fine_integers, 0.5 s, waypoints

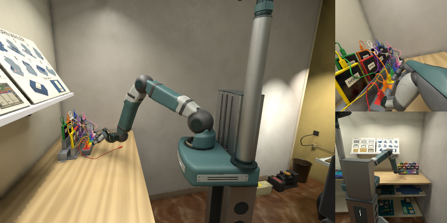R 672 -336 77, 87 11 -47, 18 -98 10, 16, tips 18 26 106, 17 69 107, 6 44 72. Base. Camera 251 696 501, -6 -98 -20, -100 6 3
67202,-33615,7716,-26732,-3279,-16088,1574,1763,2568,10633,1703,6921,10716,627,4363,7227,0,0,0

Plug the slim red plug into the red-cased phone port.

60959,-37154,8535,-29999,-6634,-10159,563,1775,3091,10583,1808,6346,10669,627,4331,7362,18,0,-1
